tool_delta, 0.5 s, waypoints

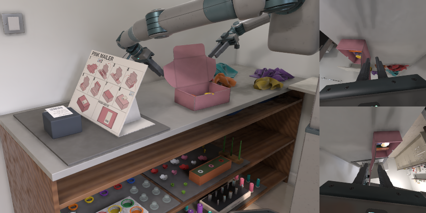R 309 328 1704, -62 52 -58, 55 -24 -80, 39. L 14 395 1544, 68 69 26, -55 25 80, 22. Base. Camera 1381, 1 35 94, 100 -2 0

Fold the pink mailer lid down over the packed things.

R500500554 L500500500 B500500500
